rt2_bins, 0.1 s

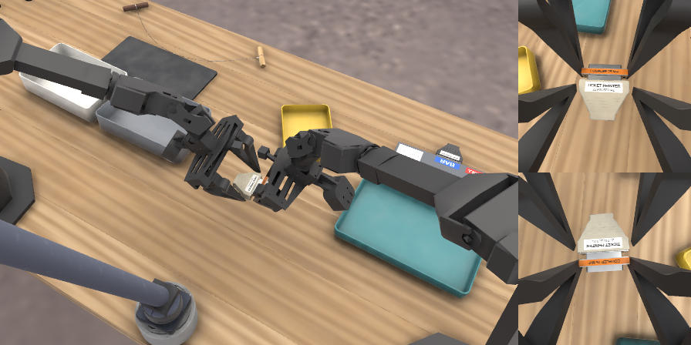R 260 -67 91, 1 46 -89, 100 0 1, 53. L 258 -30 92, 6 -62 -79, -100 -1 -7, 66. Camera -227 -267 838, 55 24 -80, 41 -91 0

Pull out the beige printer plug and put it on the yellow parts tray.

0 128 128 128 128 128 128 89 128 128 128 128 128 128 0
